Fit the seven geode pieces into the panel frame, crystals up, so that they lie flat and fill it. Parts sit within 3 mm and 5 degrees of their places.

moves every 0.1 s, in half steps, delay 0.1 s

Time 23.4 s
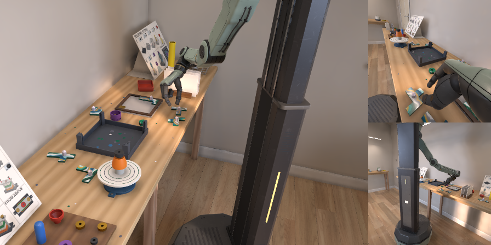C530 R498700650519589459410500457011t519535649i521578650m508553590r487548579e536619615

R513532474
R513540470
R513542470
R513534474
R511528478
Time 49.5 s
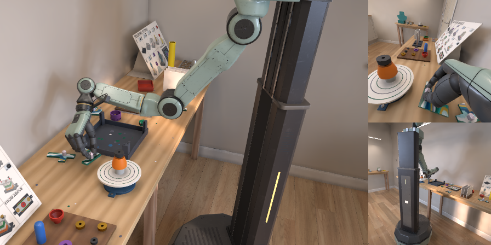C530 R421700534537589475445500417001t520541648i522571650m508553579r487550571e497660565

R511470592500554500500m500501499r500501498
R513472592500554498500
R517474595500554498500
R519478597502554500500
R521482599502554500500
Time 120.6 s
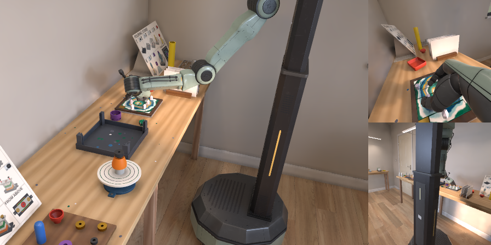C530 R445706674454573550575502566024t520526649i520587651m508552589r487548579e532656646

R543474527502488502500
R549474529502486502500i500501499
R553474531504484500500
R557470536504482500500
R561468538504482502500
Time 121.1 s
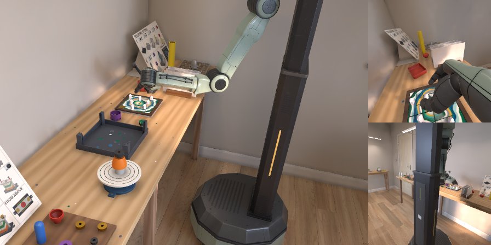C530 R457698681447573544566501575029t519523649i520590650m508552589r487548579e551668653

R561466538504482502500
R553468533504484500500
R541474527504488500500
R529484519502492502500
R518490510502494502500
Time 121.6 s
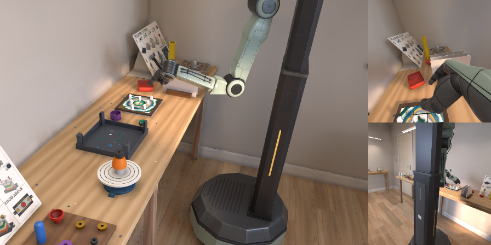C530 R471689690440572537553500585029t519523649i520590650m508552589r487548579e572675660

hold
hold
hold
hold
hold
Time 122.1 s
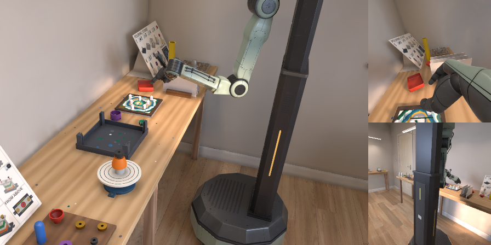C530 R474687691439571535550500586029t519523649i520590650m508552589r487548579e576676661

hold
hold
hold
hold
hold
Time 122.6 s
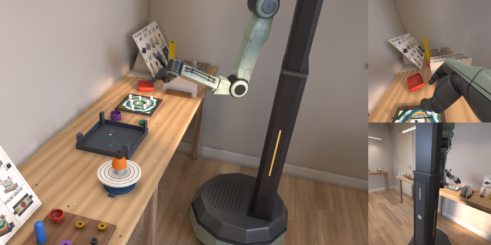C530 R474687691439571536550500586029t519523649i520590650m508552589r487548579e576676661

hold
hold
hold
hold
hold
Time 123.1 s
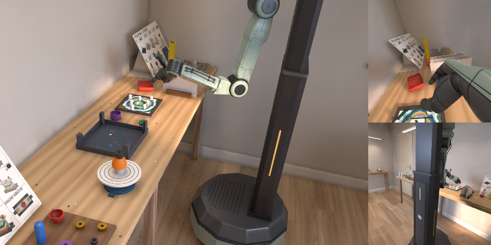C530 R474687691439571536550500586029t519523649i520590650m508552589r487548579e576676661

done
